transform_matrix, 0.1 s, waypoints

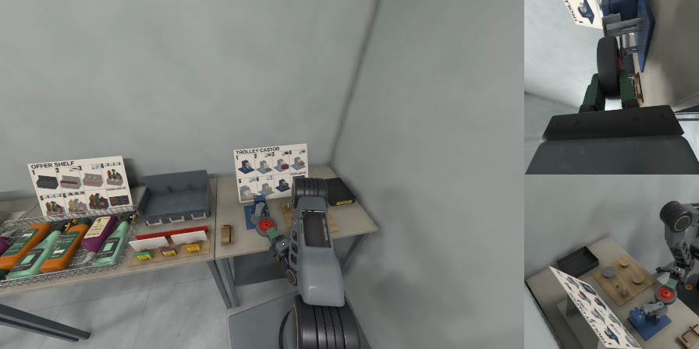R 431 -26 888, 97 23 6, 6 2 -100, 24. Base. Camera 22 141 1582, 74 -23 -63, -30 -96 0
matrix: 0.235 0.056 0.970 0.431 -0.972 0.017 0.235 -0.026 -0.004 -0.998 0.058 0.888; gripper: 0.024
base: 0.000 0.000 0.000

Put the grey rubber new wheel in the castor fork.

matrix: 0.194 0.056 0.979 0.438 -0.981 0.012 0.194 -0.020 -0.001 -0.998 0.057 0.888; gripper: 0.018
